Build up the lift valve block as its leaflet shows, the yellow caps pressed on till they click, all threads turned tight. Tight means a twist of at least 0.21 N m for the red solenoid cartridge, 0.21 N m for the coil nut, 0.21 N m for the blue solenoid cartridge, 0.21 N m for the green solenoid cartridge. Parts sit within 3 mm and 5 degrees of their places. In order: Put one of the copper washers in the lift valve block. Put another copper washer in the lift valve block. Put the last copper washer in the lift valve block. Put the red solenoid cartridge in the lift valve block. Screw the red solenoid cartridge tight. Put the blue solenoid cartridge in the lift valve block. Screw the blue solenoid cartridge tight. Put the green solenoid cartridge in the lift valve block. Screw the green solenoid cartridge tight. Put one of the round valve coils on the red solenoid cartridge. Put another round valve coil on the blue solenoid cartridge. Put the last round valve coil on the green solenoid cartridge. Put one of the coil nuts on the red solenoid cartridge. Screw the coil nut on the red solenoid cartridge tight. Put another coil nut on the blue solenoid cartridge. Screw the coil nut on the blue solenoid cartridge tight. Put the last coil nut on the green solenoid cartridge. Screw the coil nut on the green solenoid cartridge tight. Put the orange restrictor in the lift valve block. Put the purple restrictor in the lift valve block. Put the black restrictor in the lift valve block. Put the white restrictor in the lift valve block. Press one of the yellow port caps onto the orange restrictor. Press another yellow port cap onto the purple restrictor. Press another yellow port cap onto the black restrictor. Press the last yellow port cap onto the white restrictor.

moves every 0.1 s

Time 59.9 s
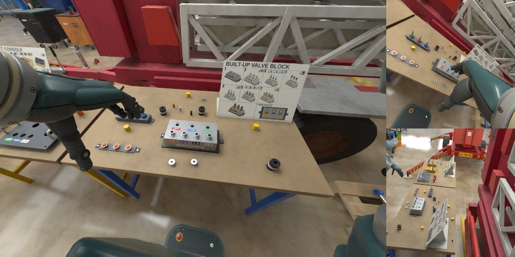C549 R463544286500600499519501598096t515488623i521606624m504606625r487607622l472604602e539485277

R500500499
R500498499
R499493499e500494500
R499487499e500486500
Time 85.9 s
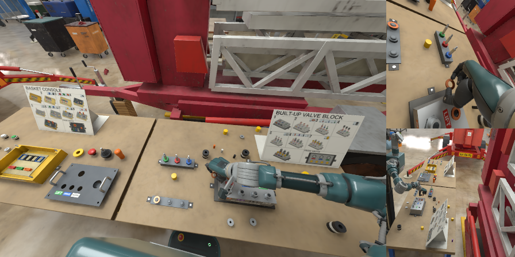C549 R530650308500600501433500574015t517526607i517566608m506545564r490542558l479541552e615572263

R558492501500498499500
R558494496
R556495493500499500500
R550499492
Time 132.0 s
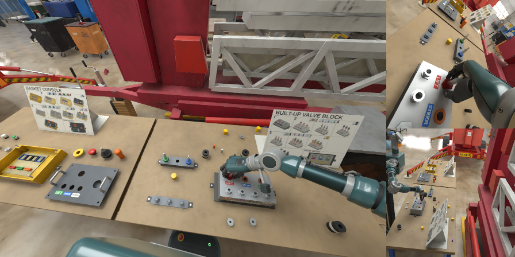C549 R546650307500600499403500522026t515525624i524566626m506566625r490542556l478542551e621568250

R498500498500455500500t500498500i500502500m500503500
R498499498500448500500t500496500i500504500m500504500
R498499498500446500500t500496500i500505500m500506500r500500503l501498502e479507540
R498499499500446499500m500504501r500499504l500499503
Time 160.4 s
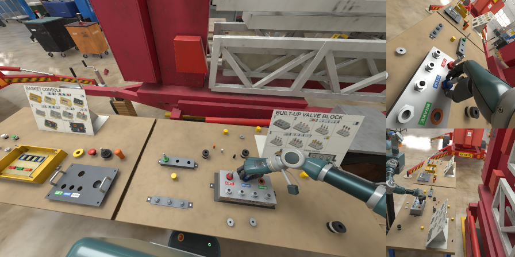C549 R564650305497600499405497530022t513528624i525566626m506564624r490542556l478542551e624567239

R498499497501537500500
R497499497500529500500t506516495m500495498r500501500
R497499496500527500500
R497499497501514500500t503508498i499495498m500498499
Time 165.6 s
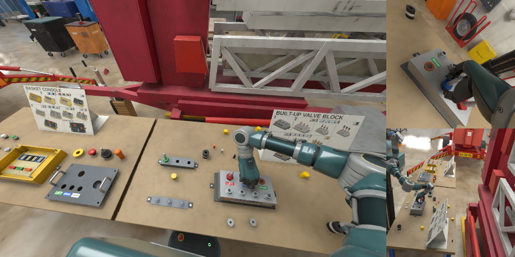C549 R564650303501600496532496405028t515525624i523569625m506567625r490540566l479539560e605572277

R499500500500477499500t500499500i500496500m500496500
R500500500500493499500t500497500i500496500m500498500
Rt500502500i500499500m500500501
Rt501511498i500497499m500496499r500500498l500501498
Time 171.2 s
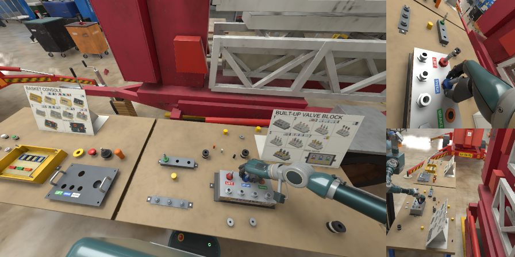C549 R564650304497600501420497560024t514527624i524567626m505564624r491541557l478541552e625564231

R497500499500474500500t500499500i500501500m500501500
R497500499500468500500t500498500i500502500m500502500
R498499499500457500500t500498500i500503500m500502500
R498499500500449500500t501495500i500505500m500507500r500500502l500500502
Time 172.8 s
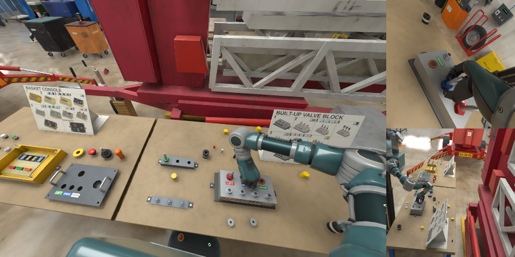C549 R564650303502600496543496410027t515525625i524567626m506567625r490540566l479539560e604571279

Rt500504499i500497499m500499499
Rt501515496i499491498m500495498r500500498l500501498
Rt503525492i498486496m500490496r500500497l501500497
Rt503528490i498485495m500489495l501500497
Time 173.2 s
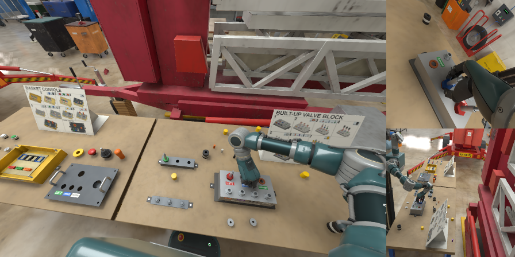C549 R564650303502600496543496410023t514527624i524566625m506565624r490540564l479539557e604570279

R500499499i498484495m499489496r500500497l501500497
Rt503521494i499487497m499492498r500500497
R500499499r500500497l500500498
Rt505522493i498487496r500500497l500500498
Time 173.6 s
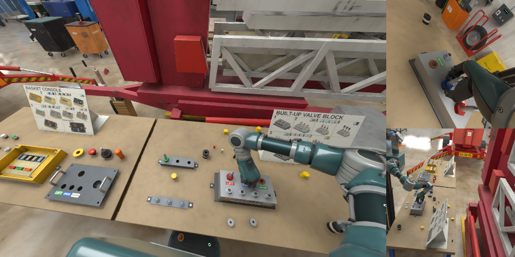C549 R564650303502600496543496410021t513528624i525565626m505562624r491540560l479539554e604570279

Rt505521494i497489496m501495498l500500498
R500500500500503500500t505516496i497491497m501498499r499501497l500501498
R500500500500520500500t505513497i498492498m501499500
R501500500500541500500t505512497i499492498l500501499
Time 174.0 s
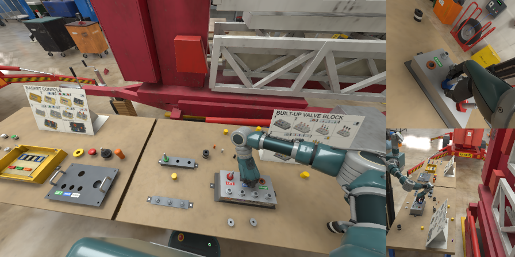C549 R564650304501600496524496403022t513528624i524565626m506563625r490541557l479540552e605571278

R501500500500552500500t505511497m500498499r500501499l500501499e515503480
R501500500500554500500t506511497
R502500500500555500500r500501499l500501499
R502500499500555500500t506514496i498491497m500496498r500501499e522499464
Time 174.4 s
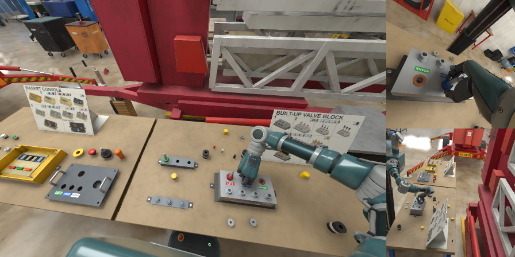C549 R564650304499600496448496415022t513528624i524565626m506564624r490542556l478542551e612573268

R501500499500555500500t507518495i498488497m500494498r500502499
R501500499500555500500t507521494i498487496m500493498
R501500498500555500500t507522493m499492497e520492454
R501500497500555500500t507521493m499493497
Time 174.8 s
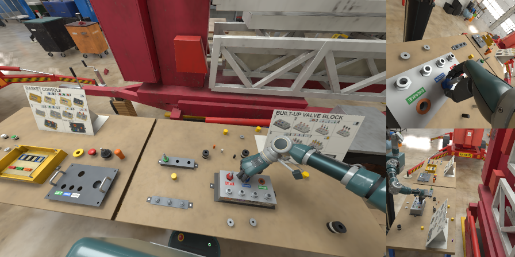C549 R564650304497600498402497478021t514529624i525565626m506563624r490543556l478542551e620571251

R500500497500555500500t507519495m500494498
R500500497500554501500t507517495i497487496m500496498
R500500496501545501500i497488496m500496499
R499500496501534500500t506514496i498490497m500497499
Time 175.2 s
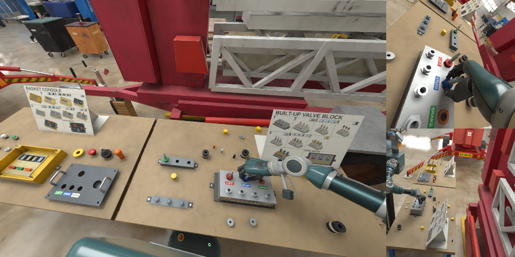C549 R565650305497600500412497547021t515529624i524566626m505563624r490543556l478542551e625566235

R498500497500529500500t506513497i498489497
R497499497500525501500t504510497i498490497m500497499
R497499497500507501500t501504499i499496499m500499500
R497500498500487500500t499500500i500501500m500501500
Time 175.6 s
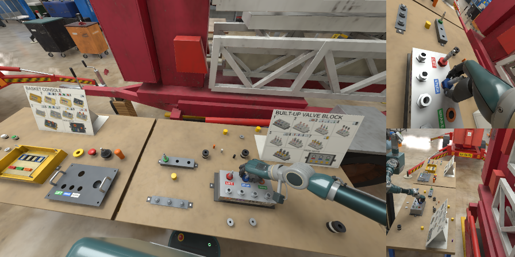C549 R565650304497600501423497564022t515528624i524567626m505564625r490543556l478542551e625564230

R498500498500477500500t500499500i500501500m500501500
R498500499500473500500t500498500i500502500m500502500
R497500499500464500500i500502500m500502500
R497500499500453500500t500495500i500505500m500505500r500499501l500500501
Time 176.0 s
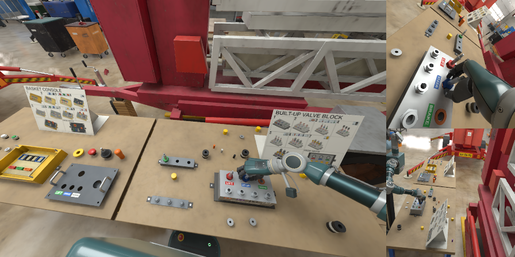C549 R564650304496600499402497521028t514526624i524570626m505567625r490543556l478542551e624567237

R498499499500447500500t500495500m501507500r500498504l500498504
R499499500500446499500t501496500i500502499m501506500r500499503l500499503
R498499501500446499500m501503500r500499506l501498505
R498500500500446499500l500500503e480507546
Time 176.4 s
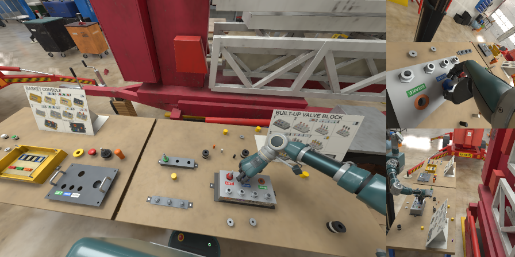C549 R564650304497600497417496444037t515522624i524573625m506573625r490541562l478540556e618574254

R499499500501446499500l500500503
R499499499501446499500r500500502l500500502e479498540
R499500499500446498500r500500502
R499500499500446498500t500501500r500499503l501499502e480496532
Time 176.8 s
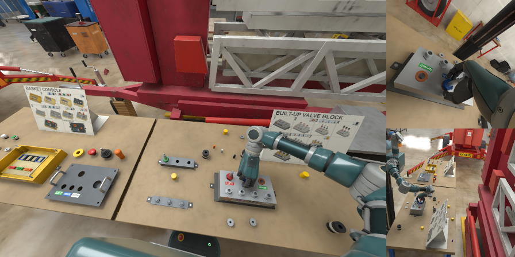C549 R564650304499600496482495402037t515521624i524573625m506573625r490541565l478540558e610574270

R499500499501446499500t500504500i500494500m500494500r500499502
R499500499501449499500i500491500m500491500
R499500499500482499500t500504500i500496500m500496500
R499500500500524499500t500498500i500496500m500496500e505501493
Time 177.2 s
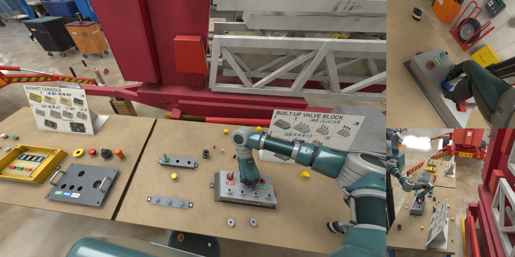C549 R564650303501600496525496403027t515525624i524567625m506567625r490540566l479539560e605573277

R501500501500548499500t500506499i499497499m500498499r500500499l500500499
R501500501500554499500t501518496i499492498m500493498r500500497l500500498
R500500500501555500500t503528491i498488496m499489495l501500497e520501470
R500500499501555500500i498487496r500500497
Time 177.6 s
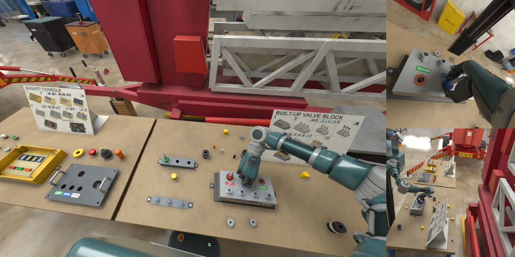C549 R564650304499600496449496414022t513528624i523565625m506564624r490540564l479539557e611574268

R500500499500555500500t505526491i498485495m500488495r500500497l501501497
R500499499500555500500r500500497e521494458
R500499499500555500500r500500497l500500498
R500500498501555500500r500500497l500500498
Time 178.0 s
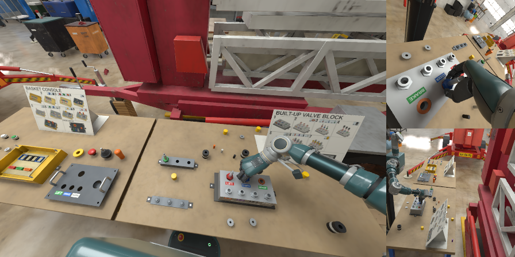C549 R564650304497600497403497477021t514528624i524565625m506564624r491540560l479539554e620572251

R500500498501554500500t505524492i498486496m499489496l500500498
R500499498500554501500e512484458
R499499498500546501500t505523492i498487496r499501498l500501499
R499500498501535500500t505521493m500490496l500501499
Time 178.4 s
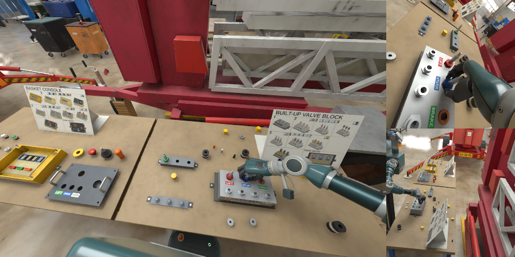C549 R564650304497600499411497546021t514528624i525565625m506563624r490540558l479540552e625566235

R498500498501528500500t505519494i497488496m500491497
R498499498500526500500t504517495i498489497m500493497r500501499l500501499
R498499498500511500500t501508498i499495499m500497499
R498499499501490500500t499500500i501500500m500501500r500500501l500500501
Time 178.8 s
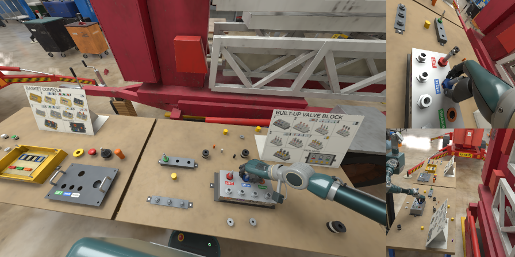C549 R565650304497600500424497565023t515528624i524566626m506564625r490541557l478541551e626564230

R498500499501477500500t499499500i500501500r500499501l500499501
R498500499500474500500t499498500i500501500m500501500
R498500499500466500500t500498500i500501500m500502500
R497499499500455500500t500496500i500503500m500504500
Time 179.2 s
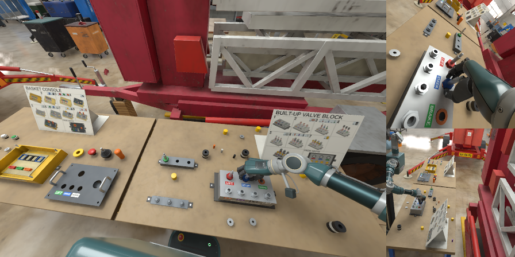C549 R564650304496600499403497525028t514525624i525569626m505567625r490540558l478540552e625567236

R497499499500448500500t500495500i500505499m500507500r500500502l501499502
R498499500501446500500m501507500r500501505l501498503
R499499500501446499500i499502500m501504500l501499505
R498500499500446499500m501500500r500500503
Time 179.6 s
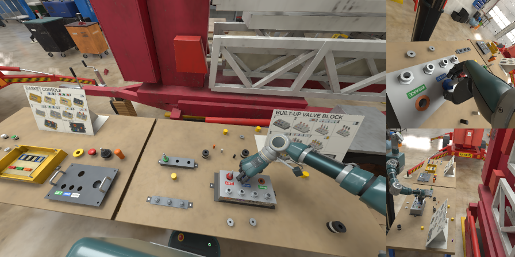C549 R564650304497600497415496448037t514521624i524573625m506574625r490541562l479539556e619573252

R498500500500446499500r500500502l500500503e479505544
R498500499500446499500r500500502e479498542
R499499499501446498500r500500502l500500502
R499500499501446498500i500499500r500500502e480495532
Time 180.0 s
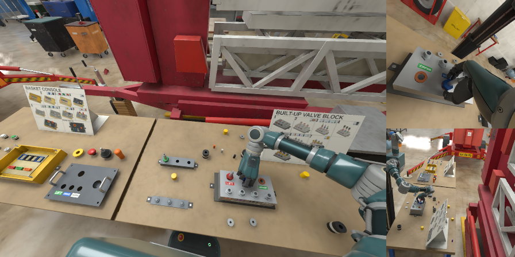C549 R564650303499600496478496403037t514521624i524573625m507573625r490541565l479539559e610574269

R499500498501446498500t501504500i500495500m500496500
R499500499501446498500i500495500
R499500499500459499500t500504500i500495500m500496500
R499499499500481499500t500503501i500495500m500496501
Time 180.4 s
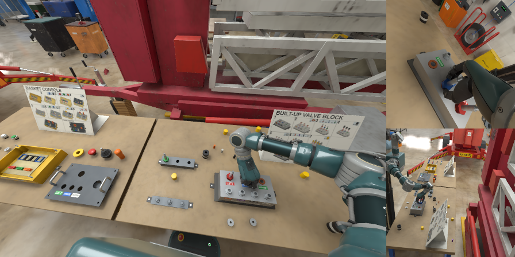C549 R564650303501600496542496409028t515525624i524567625m507568625r490541566l479539560e604573278

R500500500t500503500m500496500
R500500500t500501500i500499500m499500500
Rt501511497i499494498m499497498r500500499l500500499
Rt503522493i498489496m499492496r500500497l501500497
R499500499500505500500t503527490i498486495m500489495
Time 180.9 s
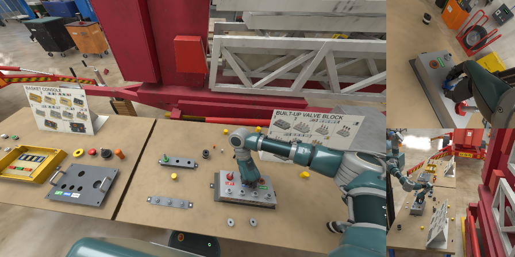C549 R564650303502600496543496410024t515527624i523565625m506565624r490541564l479539558e604572278

R499500499500524500500t503526491m500490496r500500497l501501497e505500494
R500499500500544500500t503526491i498485495m500489496r500500497l501500497
R500499500500553500500t505525491m500491497l500500498
R500499499500554500500m500490497r500500497l500500498
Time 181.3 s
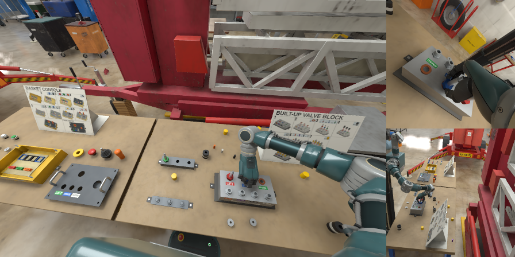C549 R564650304500600496491496401021t512529623i524565625m506564624r490541561l479539555e608574273

R500499499500554500500l500500498e521498469
R501499499500555500500m500491497r500501497l500501498
R501499499500555500500t507523493i498486496l500501498
R501499499500555500500t507521493i498487496m500492497
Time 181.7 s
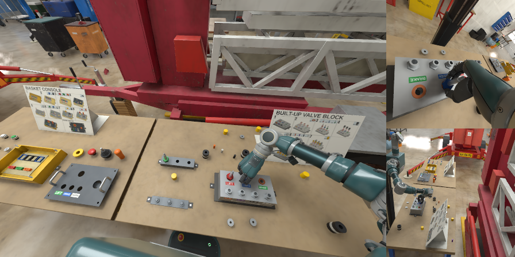C549 R564650304498600496422496437021t512529623i524565625m506564624r490541558l479540552e616573258

R500499498500555500500t507520494m500493497r499501499l500501499e519490455
R500500498501554500500t507518495i498489497m500494498r499501499
R500500498501554500500t507516496l500501499
R500499497500552500500t506515496m500495499r500501499
